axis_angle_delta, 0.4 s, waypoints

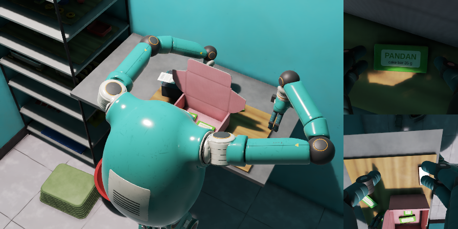R 368 -338 1052, -1 0 -100, -100 0 1, 57, tips 0 -38 146, 12 37 147, -12 37 147. L 478 46 871, -38 -16 -91, -25 97 -6, 97, tips 0 58 146, 12 -56 147, -12 -56 147. Base. Camera -797 -548 2354, 56 35 -75, 52 -85 0

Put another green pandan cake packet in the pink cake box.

right position: 0.0 0.0 0.0; gripper: 5.8; thumb: 0.0 0.0 0.0; index: 0.0 0.1 0.0; middle: 0.0 0.0 0.0
left position: 0.1 -0.1 -2.3; rotation: -0.54 -0.82 -0.19 0.1; gripper: 10.3; thumb: 0.0 0.3 -0.2; index: 0.0 -0.4 -0.1; middle: 0.0 -0.4 -0.1
base: 0.0 0.0 0.0
